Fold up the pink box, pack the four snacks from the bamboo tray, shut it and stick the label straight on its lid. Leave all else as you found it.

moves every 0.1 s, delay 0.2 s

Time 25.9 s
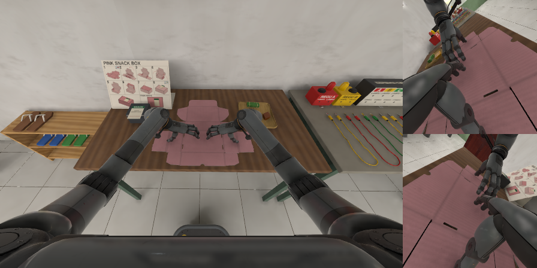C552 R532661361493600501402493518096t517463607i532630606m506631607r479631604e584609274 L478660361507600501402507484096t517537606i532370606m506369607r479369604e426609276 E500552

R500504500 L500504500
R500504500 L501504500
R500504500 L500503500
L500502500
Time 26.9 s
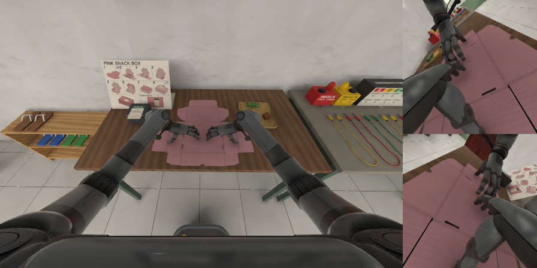C552 R532663361494600501402494518096t517463606i532630606m506631607r479631604e583609275 L479663361507600501402507484096t517537606i532370606m506369607r479369604e427609276 E500552

R500503474 L500503476t501500500
R500503470 L500503471
R500504470t503500500 L499503470
R500504471 L499503471t502500500
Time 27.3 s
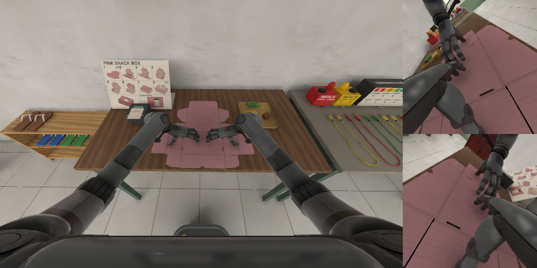C552 R532663354494600502402494518096t515463606i532630606m506631607r479631604e587612267 L479663355506600502402506484096t516537606i532370606m506369607r479369604e423612268 E500552

R499504470 L499504472
R500505470t503500500 L500504471t503500500
R500505470 L500503470
R500504470t504500500 L500504470
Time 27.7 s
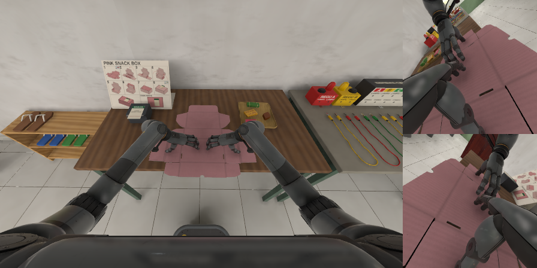C552 R532663342495600502402495518096t516463606i532630606m506631607r479631604e591615256 L478663343506600502401506484096t515537606i532370606m506369607r479369604e418615258 E500552

R499504470 L500504471
R499504471t504500500 L500504472
R499504477 L499504478t504500501
R500504487t504500500 L500504488
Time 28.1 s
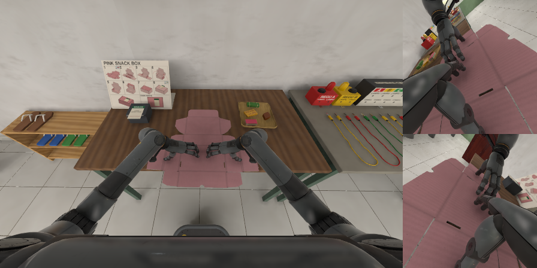C552 R532663332495600502402495518096t516463606i532630606m506631607r479631604e594616249 L478663332505600502401506484096t516537606i532370606m506369607r479369604e416617250 E500552

hold
hold
L499492502499497498500
R500504498 L498482505499495499500
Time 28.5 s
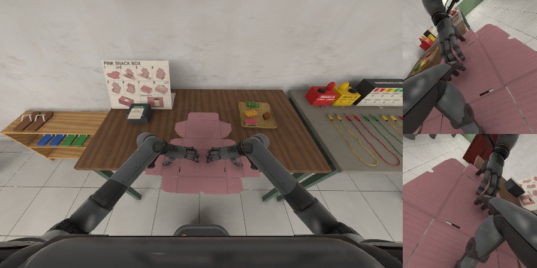C552 R532663327495600502402495518096t517463606i532630606m506631607r479631604e595616244 L478663327505600502401505484096t517537606i532370606m506369607r479369604e414617245 E500552

L495479515499489500500t501500500
L493482522498484501500t498500499
L492484526498482502500
R499503498 L492485526498481502500
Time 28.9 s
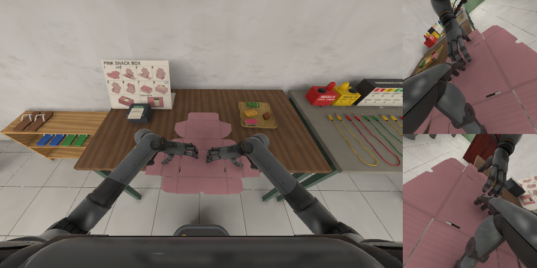C552 R532663327495600502402495518096t517463606i532630606m506631607r479631604e595616244 L477657330505600501403505476096t520537607i532370606m506369607r479369604e414616246 E500552

R496496499 L492485525498481502500t499500500
R490489500499500502500 L491485525499482503500
R476488504499499500500t500501500 L491485526499482503500
R463491507499497498500t498500500 L491486526498482502500
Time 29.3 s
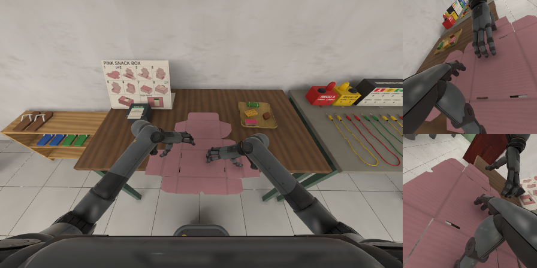C552 R531662326495600501402495518096t519463606i532630606m506631607r479631604e595616244 L473651340502600498413501450096t518536607i532370606m506369607r479369604e416616251 E500552

R459494508499497498500t497499499 L491487526498482502500e512500516
R460497507499498498500 L492488526498482503500
R466502505 L495490526499482503500
R473505503500499500500 L497494527499482502500
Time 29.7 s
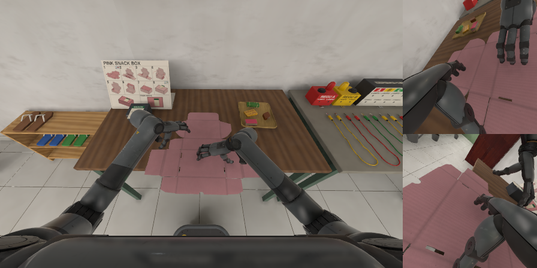C552 R516658329497600499401497514096t518463606i532630606m506631607r479631604e587618255 L469644352499600495432495426096t517537606i532370606m506369607r479369604e421616259 E500552

R478507502 L499499529498482502500
R481507502 L501502530498482501500
R489505501 L501504531498482501500
L502504531498482501500
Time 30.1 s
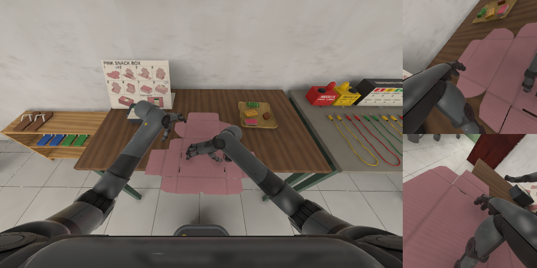C552 R505660330498600499401498513096t517463606i532630606m506631607r479631604e582618259 L467642363498600491452492413096t517537606i532370606m506369607r479369604e426615266 E500552

R500500499 L502504531498482501500
L502505530499482501500
R500500500 L502505529499483501500
L502504526499485501500
